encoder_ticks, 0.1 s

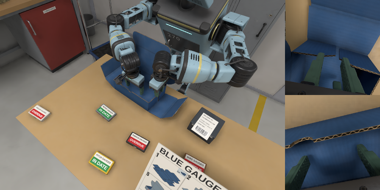R joints 124 8 -92 70 97 -92 -118, 556 -12 36, -12 0 -99, 0 -100 0, 88. L joints 129 29 -91 92 100 -94 -26, 527 126 82, -9 0 -100, 100 1 -9, 31. Torso joints 312. Base. Camera 993 370 712, -50 -37 -79, -62 78 3
3454,2140,1007,2848,3151,999,708,88,3517,2379,1013,3099,3186,980,1751,31,312,0,0,2048

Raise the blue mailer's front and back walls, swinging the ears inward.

3487,2129,1037,2786,3212,919,669,48,3502,2380,1003,3102,3169,998,1750,23,309,0,0,2048
